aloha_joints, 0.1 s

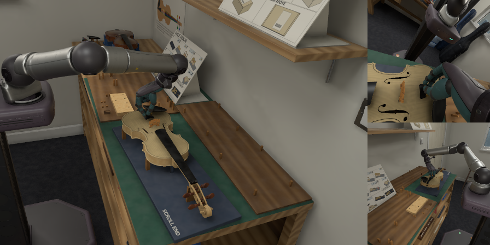R joints 51 69 69 73 -40 106 -139, 490 -129 139, 0 0 -100, -91 42 0, 0, tips 15 38 124, 23 53 125, 6 53 125, -10 41 61, -22 40 55. Torso joints 708. Base. Camera 150 -1195 775, 37 77 -52, 92 -39 8
[0.882, 1.213, 1.198, 1.274, -0.693, 1.843, -2.423, 0.00, 0.015, 0.038, 0.124, 0.023, 0.053, 0.125, 0.006, 0.053, 0.125, -0.010, 0.041, 0.061, -0.022, 0.040, 0.055, 0.708, 0.000, 0.000, 0.000]

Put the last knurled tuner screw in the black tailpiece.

[1.013, 1.199, 1.204, 1.332, -0.532, 1.630, -2.060, 0.00, 0.015, 0.043, 0.123, 0.023, 0.050, 0.124, 0.006, 0.052, 0.124, -0.010, 0.042, 0.059, -0.022, 0.041, 0.054, 0.708, 0.000, 0.000, 0.000]
